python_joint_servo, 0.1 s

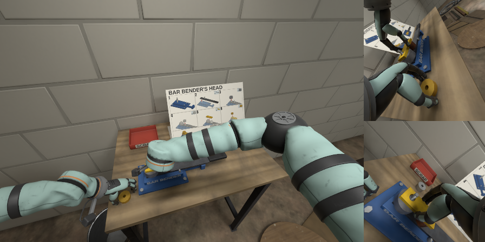R joints 99 23 -92 96 -152 79 -110, 487 91 77, 0 0 -100, 97 26 0, 29, tips 13 21 104, 16 63 105, 3 63 105. L joints 46 80 -62 130 63 -46 39, 395 207 18, 0 0 -100, -70 72 0, 52, tips 13 -7 105, 18 -72 106, 3 -72 105. Torso joints 231. Base. Camera 159 2 549, 79 -1 -61, -1 -100 0
right.servo_j([1.736, 0.397, -1.610, 1.670, -2.648, 1.386, -1.921])
right.gripper.move(0.029)
right.move_thumb(0.013, 0.021, 0.104)
right.move_index(0.016, 0.063, 0.105)
right.move_middle(0.003, 0.063, 0.105)
left.servo_j([0.799, 1.391, -1.090, 2.268, 1.098, -0.795, 0.685])
left.gripper.move(0.052)
left.move_thumb(0.013, -0.007, 0.105)
left.move_index(0.018, -0.072, 0.106)
left.move_middle(0.003, -0.072, 0.105)
torso.move(0.231)
base.move(0.000, 0.000, 0.000)

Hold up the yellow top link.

right.servo_j([1.742, 0.402, -1.607, 1.676, -2.642, 1.391, -1.923])
right.gripper.move(0.014)
right.move_thumb(0.017, 0.054, 0.089)
right.move_index(0.017, 0.036, 0.096)
right.move_middle(0.004, 0.049, 0.101)
left.servo_j([0.814, 1.406, -1.086, 2.282, 1.121, -0.803, 0.687])
left.gripper.move(0.053)
